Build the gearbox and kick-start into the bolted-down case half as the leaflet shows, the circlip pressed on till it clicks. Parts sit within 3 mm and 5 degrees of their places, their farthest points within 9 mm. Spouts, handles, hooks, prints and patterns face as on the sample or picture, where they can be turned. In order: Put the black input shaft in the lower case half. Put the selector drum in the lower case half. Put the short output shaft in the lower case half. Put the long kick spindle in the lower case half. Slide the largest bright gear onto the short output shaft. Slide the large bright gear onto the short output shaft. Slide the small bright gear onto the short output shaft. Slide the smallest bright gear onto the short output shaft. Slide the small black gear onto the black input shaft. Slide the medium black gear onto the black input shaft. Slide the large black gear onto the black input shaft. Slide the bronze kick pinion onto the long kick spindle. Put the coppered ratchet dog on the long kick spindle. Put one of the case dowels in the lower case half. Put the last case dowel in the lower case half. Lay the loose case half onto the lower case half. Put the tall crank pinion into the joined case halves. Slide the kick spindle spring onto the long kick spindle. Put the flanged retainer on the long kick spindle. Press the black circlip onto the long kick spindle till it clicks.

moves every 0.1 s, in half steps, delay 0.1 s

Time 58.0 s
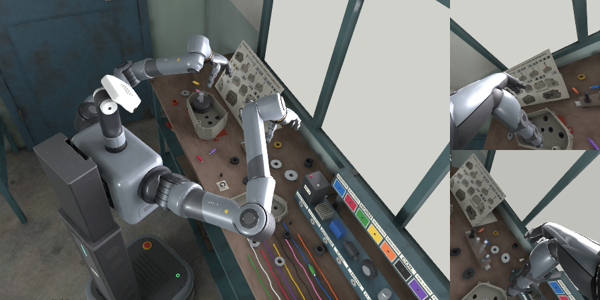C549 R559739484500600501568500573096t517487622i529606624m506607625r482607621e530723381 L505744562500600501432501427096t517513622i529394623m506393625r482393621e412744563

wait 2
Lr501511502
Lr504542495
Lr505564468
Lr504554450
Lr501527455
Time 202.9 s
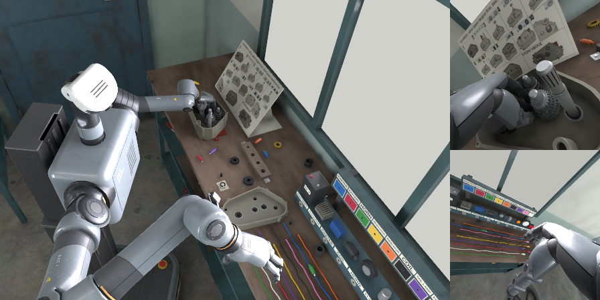C549 R525715348501600501600500490096t517487622i529606623m506607625r482607621e425698308 L494811581501600501427501432022t516474624i525435625m506436625r487458556e389764536

hold
Lt501489498i500506499m500506498r500499500
Lt500496499i500502499m500502499r500499500
Lt500501500i500499500m500499500r500501500
Lt500501500r500501500
Lt500501500i500498500m500498500
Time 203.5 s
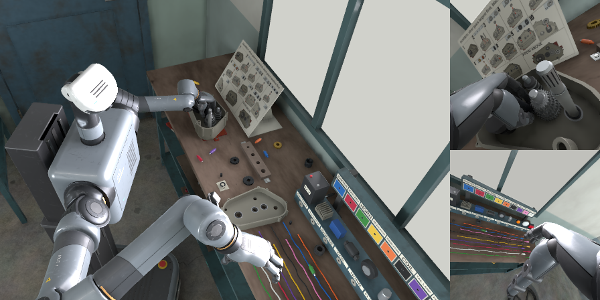C549 R525715348501600501600500490096t517487622i529606623m506607625r482607621e425698308 L494811581501600501427501432025t516476624i525434625m506435625r486458556e389764536

Lt500502500i500497500m500497500
Lt500504500i500496500m500496500
hold
Lt501500500m500497500r500501504
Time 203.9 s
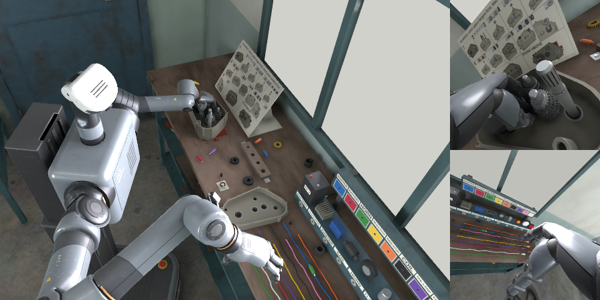C549 R525715348501600501600500490096t517487622i529606623m506607625r482607621e425698308 L494811581501600501427501432031t516478624i526430625m506431625r487458556e389764536

Lr500501505
L500496500t501499500i500498500m500498500r500501505
L500478500t500506500i501493500m500493500r500501506
L500454500r500500505
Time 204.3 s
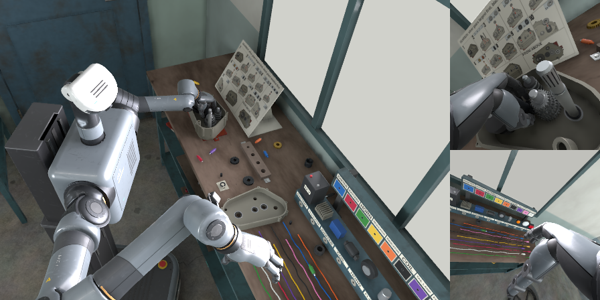C549 R525715348501600501600500490096t517487622i529606623m506607625r482607621e425698308 L494810581501600501427501432033t517478624i526428625m506429625r487459561e388763536

L500430498r500500504
L503412494r500500502
L511406478498498500500e509474525
L521410461498496500500e519480528
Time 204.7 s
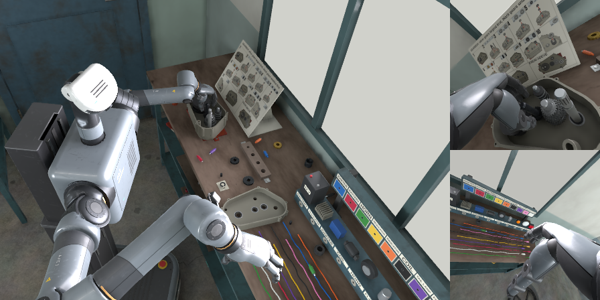C549 R524715348501600501600500490096t517487622i529606623m506607625r482607621e425698308 L494794580501600501427502431045t516484624i526422625m506422625r487460566e389758540

L530420446500496500500e531488526
L536434435500494502500e540492527
L541464426500494502500e548494526
L546498418500494500500e549500522
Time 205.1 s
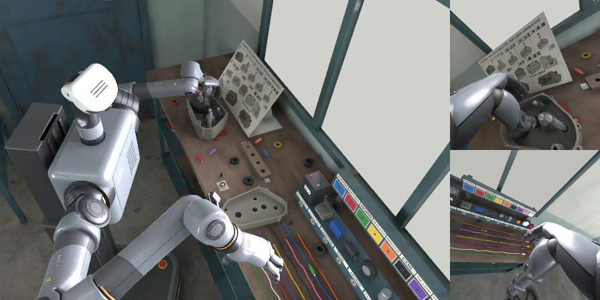C549 R525715348501600501600500490096t517487622i529606623m506607625r482607621e425698308 L501777568501600501430501428045t516484624i526422625m506422625r487460566e397756546

L545528420500492500500
L543548424498494500500
L541558426498494500500
L540562429500494500500
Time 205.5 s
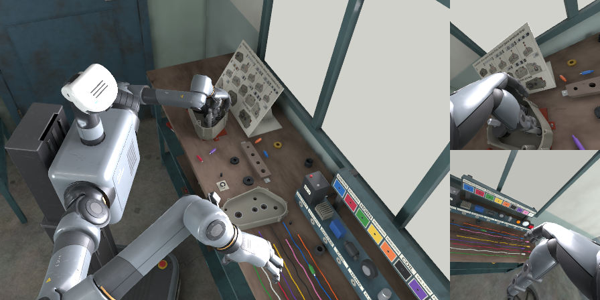C549 R525715348501600500600500490096t517487622i529606623m506607625r482607621e425699308 L511784550501600501434501425045t516484624i526422625m506422625r487460566e408759549

L539562427500494500500
L539560427498494500500
L538558429498496498500
L536556435500496498500
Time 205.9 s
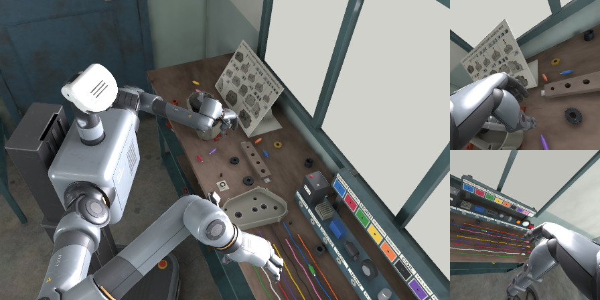C549 R525715348501600500600500490096t517487622i529606623m506607625r482607621e425699308 L520798534501600501438501422045t516484624i526422625m506422625r487460566e421765546

L530546446500496500500
L523536457498496500500e536518482
L515526470
L508514483
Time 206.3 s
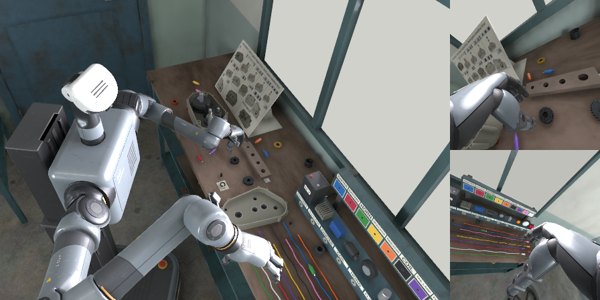C549 R525715348501600501600500490096t517487622i529606623m506607625r482607621e425698308 L526808523501600500441501420045t516484624i526422625m506422625r487460566e429770542

L503506494500500500500
L502502498
hold
hold
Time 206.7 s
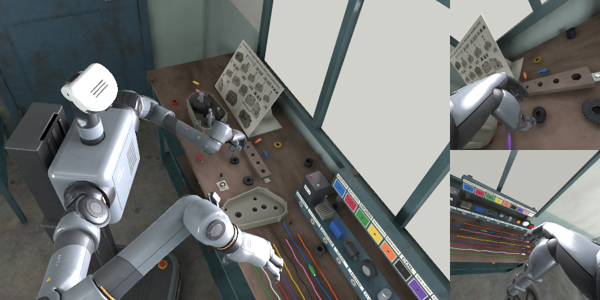C549 R525715348501600501600500490096t517487622i529606623m506607625r482607621e425698308 L527809521501600501441501420045t516484624i526422625m506422625r487460566e430770541

hold
L498520500
L498540500
L500546500
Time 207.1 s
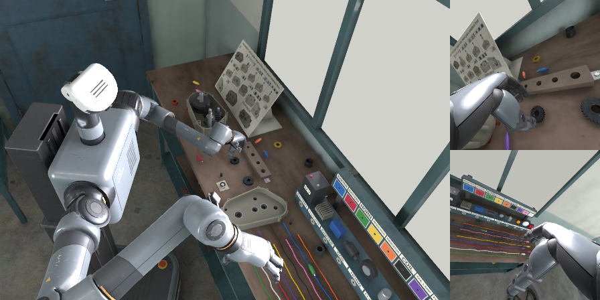C549 R524715348501600501600500490096t517487622i529606623m506607625r482607621e425698308 L527813521501600500441501420045t516484624i526422625m506422625r487460566e429771541

L500544502
L498538502
L498528500
L500518498
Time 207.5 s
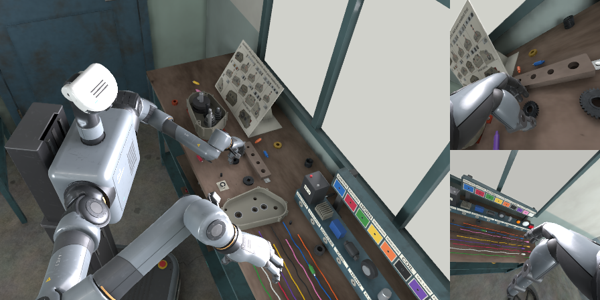C549 R525715348501600501600500490096t517487622i529606623m506607625r482607621e425698308 L527821521501600500440501420045t516484624i526422625m506422625r487460566e428773539

L500512500
L500506502
L500504500t501499500
hold
Lt501499499m500500499
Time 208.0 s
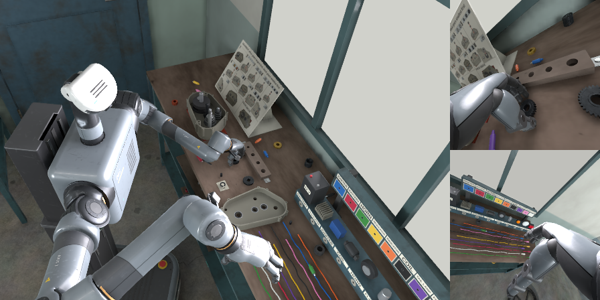C549 R524715348501600501600499490096t517487622i529606623m506607625r482607621e425698308 L527823521501600500440501420045t516484624i526422625m506423625r487460566e428773539

Lt501496500i500504500m500504500
Lt501494500i499506500m500505500
L500504500t500495500m500505500
L500506500t500495500i499506500m500505500
L500506502t500495500i499507500m500505500
Lm500505500
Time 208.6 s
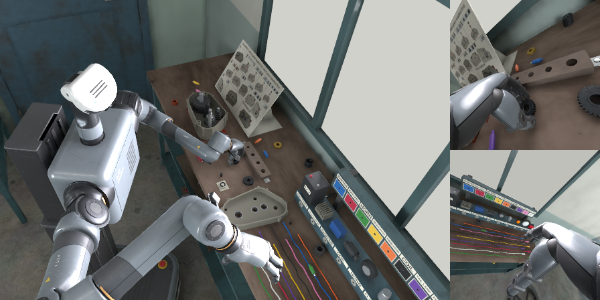C549 R524715348501600501600499490096t517487622i529606623m506607625r482607621e425698308 L527823521501600500440501420037t516482624i526428625m506429625r487460566e428773539

Lt501494500i499507500m500505500
Lt501498500i499508500m500501500
Li499508499
Lt501493499i500505499m500503499
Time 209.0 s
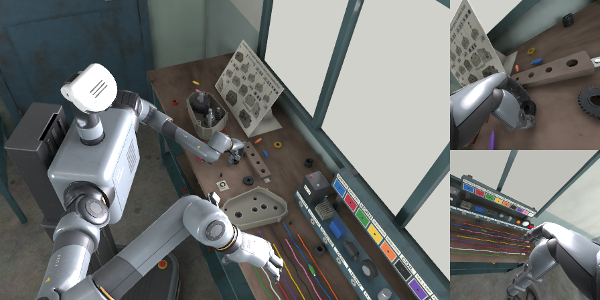C549 R524715348501600501600499490096t517487622i529606623m506607625r482607621e425698308 L527823521502600501441501420032t517481624i525434626m506432625r487460566e428773539

Lt501487497i500506497m500506498r500500498
Lt501482496i499507497m500507497r500500497
Lm500506498
Lt501484497i499508498m500506498r500500497
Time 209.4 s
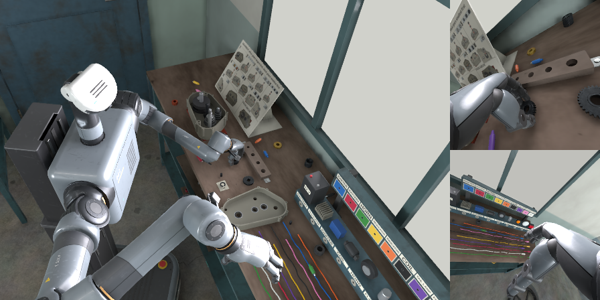C549 R524715348501600501600499490096t517487622i529606623m506607625r482607621e425698308 L527823521501600500440501420029t517480624i525434625m506433624r487460564e428773539

Lr500500497
L498502502
L498484504r500500497
L495462509
L487436524500502500500t501489498i500506498m500505498r500499497
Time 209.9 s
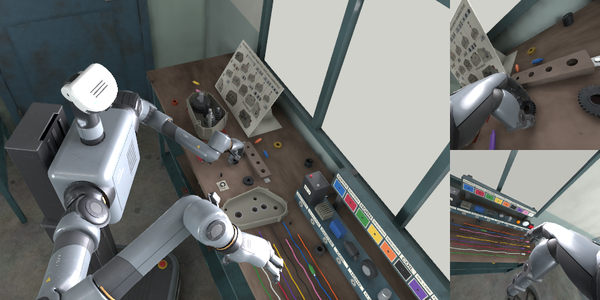C549 R525715348500600500600500490096t517487622i529606623m506607625r482607621e425698308 L527821522501600500441501420029t516479624i525434625m506433625r487460560e428772540

L477422541500504500500
L469422556500506500500t501487498i499507499r500499498
L465428563500506500500t501486497i499507498m500506498r500499499e454456534
L466430565500506500500t501484497i499508498m500507498r500499499e451454530
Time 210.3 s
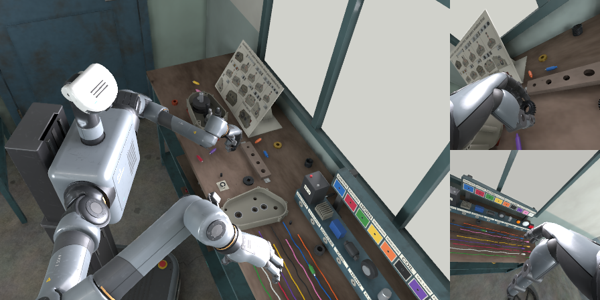C549 R524715348500600501600500490096t517487622i529606623m506607625r482607621e425699308 L521805531501600500438501422030t516480624i525434625m506433624r487459557e419764546

L467428564502506500500r500499499
L465428563502504500500r500499499
L465430563500504502500
L466432565500506502500
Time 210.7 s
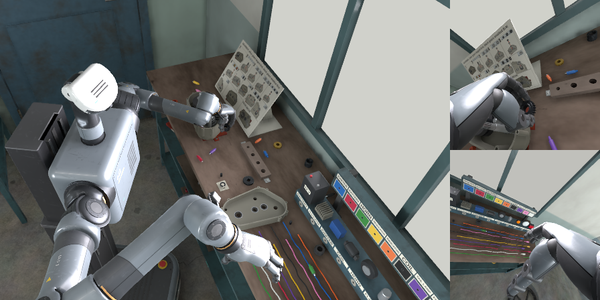C549 R525715348500600501600500490096t517487622i529606623m506607625r482607621e425699308 L513789546501600500435501424029t516479624i525434625m506433625r486457556e408757549

L464436571502506500500
L459454577502506500500
L456474582500506500500
L456500582500506500500e452494484
